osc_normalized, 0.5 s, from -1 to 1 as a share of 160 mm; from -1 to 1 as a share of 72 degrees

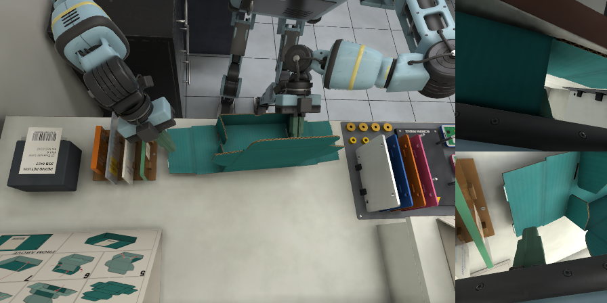R 598 -274 93, 24 46 -86, -37 86 36, 0. L 517 53 40, 84 13 -53, -22 97 -11, 3. Base. Camera 815 -180 724, -33 7 -94, -9 99 10

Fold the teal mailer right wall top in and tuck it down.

[0.002, -0.003, -0.103, 0.046, 0.032, 0.029, 0.99, -0.006, 0.014, 0.005, -0.057, -0.014, 0.003, 1.00, 0.000, 0.000, 0.000]
